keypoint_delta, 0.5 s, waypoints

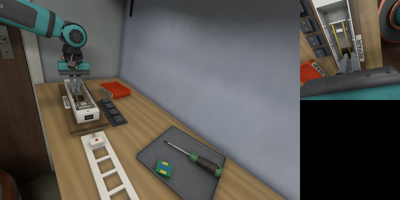R -282 293 559, 0 100 0, -81 0 -58, 9. Camera 389, 9 45 89, 98 -19 0

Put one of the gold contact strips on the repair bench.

R501533500503501502495501497
